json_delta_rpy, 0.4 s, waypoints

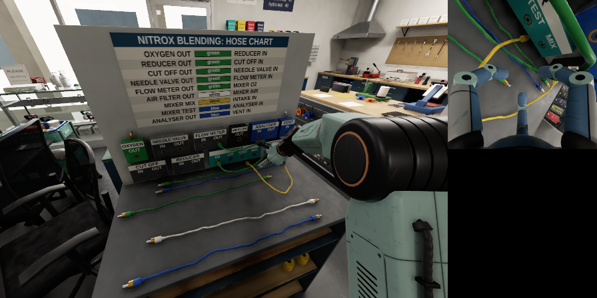R 609 -198 112, 63 -1 -77, 31 -91 26, 55, tips 0 -34 137, 32 19 140, -31 18 139. Base. Head -17 32. Camera 69 183 562, 81 -25 -53, -30 -95 0

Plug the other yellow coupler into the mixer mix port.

{"arm": {"position": {"x": -2.8, "y": 0.3, "z": 10.7}, "rotation": {"roll": 11.2, "pitch": 0.4, "yaw": 0.1}, "grip": 0.48, "thumb": {"thumb_x": 0.0, "thumb_y": -6.0, "thumb_z": 4.8}, "index": {"index_x": 9.0, "index_y": 5.0, "index_z": 4.0}, "middle": {"middle_x": -2.6, "middle_y": 1.6, "middle_z": 1.8}}, "base": {"forward": 0.3, "left": -0.1, "turn_left": 0.0}}
